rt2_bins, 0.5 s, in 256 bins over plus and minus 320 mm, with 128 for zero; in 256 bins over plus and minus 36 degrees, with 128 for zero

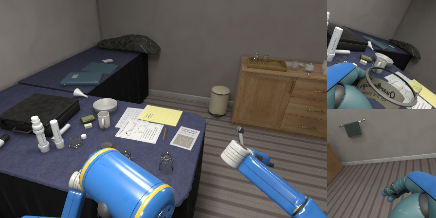R 425 -487 1208, 79 -18 -59, -34 -92 -18, 96, tips 15 -12 123, 21 106 124, 4 106 125. L 595 142 1044, 62 -69 -37, -75 -67 0, 62, tips 15 -9 124, 21 -85 125, 4 -88 125. Base. Camera -234 -95 1821, 86 -3 -51, -3 -100 2

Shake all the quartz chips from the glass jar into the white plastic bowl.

0 128 128 128 128 128 128 0 128 128 128 128 128 128 128 128 128 128 128 128 128 128 128 129 128 128 128 128 128 128 128 128 128 110 67 166
